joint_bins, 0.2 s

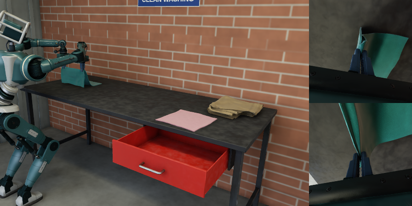R joints 102 20 -88 65 98 -100 -43, 559 -118 955, -1 1 -100, 100 -1 -1, 7. L joints 114 18 -110 66 -64 89 -47, 556 114 956, 0 -1 -100, 100 -2 0, 4. Torso joints 271. Base. Camera -1059 -1895 1377, 81 52 -29, 55 -84 3

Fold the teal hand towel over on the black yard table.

131 119 129 108 127 123 117 13 128 120 130 108 129 136 118 0 128 128 128 128
